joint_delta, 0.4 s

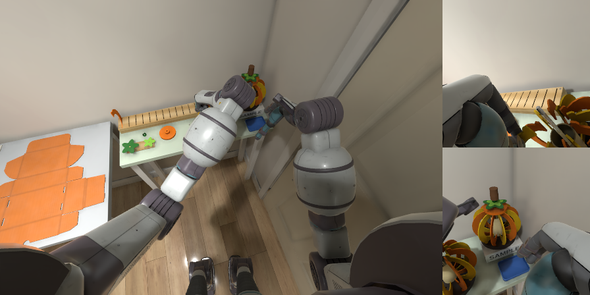R joints 10 13 1 133 15 -93 49, 537 -196 211, 12 46 -88, 88 -46 -12, 119, tips 21 -14 152, 30 130 154, 6 130 155. L joints 34 -2 -37 97 -37 -115 71, 644 30 146, 3 17 -99, -58 -80 -15, 0, tips 21 -51 153, 25 -68 155, 9 -56 78. Torso joints 554. Base. Camera 115 -4 758, 51 -3 -86, -6 -100 0

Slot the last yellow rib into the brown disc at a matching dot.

R499500500500500500500500 L499500500499501501501500t504484494i502516494m500500500 B500500500
